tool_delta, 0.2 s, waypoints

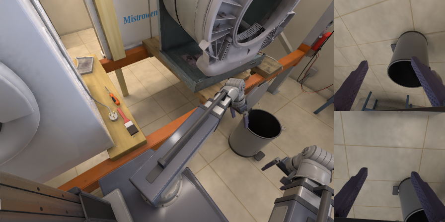R 455 691 160, 0 100 0, -52 0 85, 80. L 382 670 438, 39 91 -14, -35 28 89, 80. Camera 1245, 0 80 60, 100 0 0

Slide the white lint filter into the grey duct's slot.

R500500500 L542521471507495484500
